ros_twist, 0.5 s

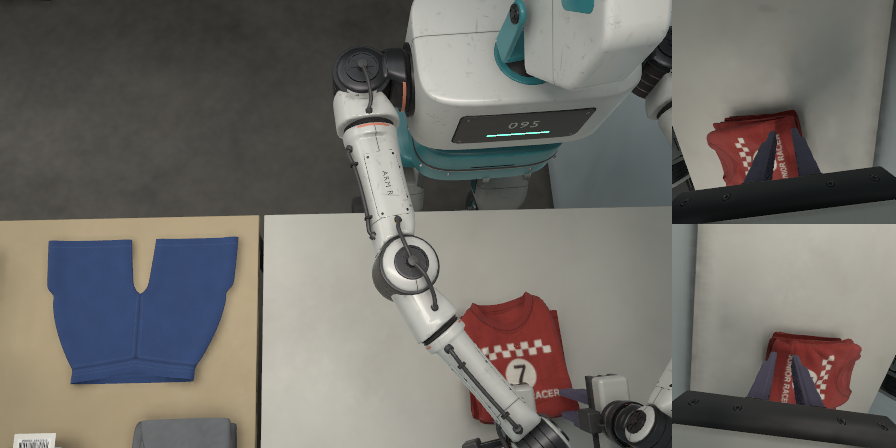R 568 -27 119, -17 6 -98, -98 -3 17, 28. L 564 98 118, -17 -7 -98, 99 1 -17, 28. Base. Camera 546 -310 1246, -29 1 -96, 7 100 -1

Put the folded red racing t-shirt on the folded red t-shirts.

right_twist: {linear: {x: 0.009, y: 0.000, z: 0.060}, angular: {x: 0.01, y: -0.24, z: -0.02}}
right_gripper: {position: 0.028}
left_twist: {linear: {x: 0.009, y: 0.001, z: 0.061}, angular: {x: 0.01, y: -0.23, z: 0.02}}
left_gripper: {position: 0.028}
cmd_vel: {linear: {x: 0.000, y: 0.000}, angular: {z: 0.000}}
